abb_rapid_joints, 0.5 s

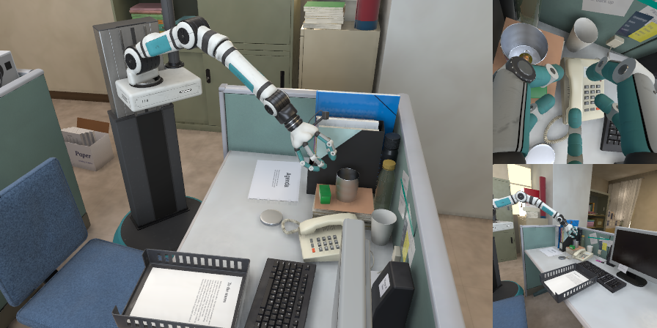R joints -19 59 62 27 16 77, 868 313 257, 62 34 -71, 25 -94 -24, 52, tips 0 -34 147, 33 -10 146, 20 28 147, -20 28 147, -33 -10 146. Torso joints 738. Camera 1739 -509 999, -73 43 -54, 53 85 -3
MoveAbsJ [-19.1,58.9,62.3,26.7,15.8,77.1], vmax, fine, tool0;
g_MoveTo 52.2;
Set_thumb [0.0,-34.3,146.7];
Set_index [32.8,-10.4,146.5];
Set_middle [19.8,27.6,146.9];
Set_ring [-19.9,27.6,146.9];
Set_little [-32.8,-10.4,146.5];
Set_torso [738.2];

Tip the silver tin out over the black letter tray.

MoveAbsJ [-19.4,59.8,61.8,29.0,14.7,78.0], vmax, fine, tool0;
Set_thumb [0.0,-34.7,147.0];
Set_index [33.1,-10.5,146.6];
Set_middle [20.0,27.9,147.0];
Set_ring [-20.0,27.9,147.0];
Set_little [-33.1,-10.5,146.6];
